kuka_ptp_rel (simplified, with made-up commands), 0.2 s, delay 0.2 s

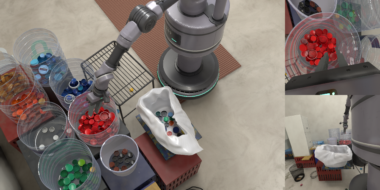R joints -9 80 51 -6 25 86, 748 115 630, 45 7 -89, 88 10 46, 29. Torso joints 20. Camera 875 903 2199, -22 -41 -89, -83 56 -5

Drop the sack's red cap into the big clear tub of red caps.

PTP_REL {A1 0.02, A2 0.04, A3 0.06, A4 0.04, A5 -0.12, A6 0.00}
GRIP(27.1)
